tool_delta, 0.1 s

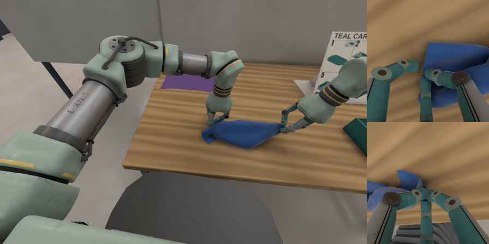R 366 413 327, -30 95 4, 35 15 -92, 0, tips 0 -8 144, 0 2 147, -10 2 145. L 127 453 398, 0 100 0, 100 0 -9, 12, tips 0 3 143, 22 -12 146, -10 -10 143. Base. Head 9 49. Camera 1278, 0 75 66, 100 0 0

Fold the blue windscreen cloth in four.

R497496490499502500516t500515491i476484479m522491485 L501497480500500492488t500489493i500500501m508509494 B500500500 E501500
